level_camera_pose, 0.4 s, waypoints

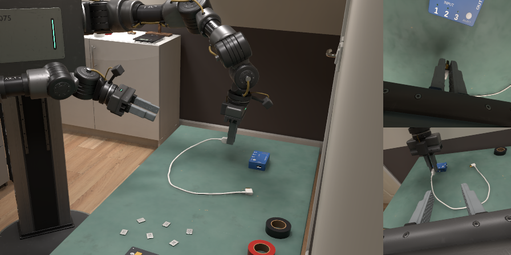R -98 438 1143, 92 37 -8, -9 0 -100, 51. L 135 532 1183, -11 99 3, -29 0 -96, 9. Camera 1426, 1 39 92, 100 -3 0
R476609536592537492491500400051 L534633546489599503471500404009

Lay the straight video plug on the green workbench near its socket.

R470601536592537492491500400110 L542644548490599503467500406000
